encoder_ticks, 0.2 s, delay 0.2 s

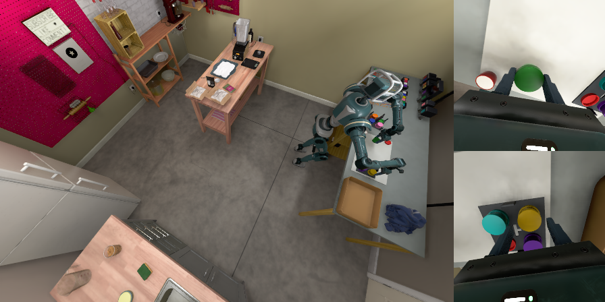R joints 87 87 -93 110 -92 84 -151, 369 -443 82, 1 0 -100, -12 -99 0, 69. L joints 99 -5 -105 83 101 -76 83, 397 -106 88, -1 -1 -100, -3 -100 1, 54. Torso joints 398. Base. Camera -782 -1209 1476, -15 39 -91, 96 28 -4
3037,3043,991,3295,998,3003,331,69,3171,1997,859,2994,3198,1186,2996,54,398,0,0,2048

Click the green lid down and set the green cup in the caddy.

3051,3045,1012,3298,1011,3036,331,69,3194,2142,844,3059,3206,1183,2910,44,398,0,0,2048
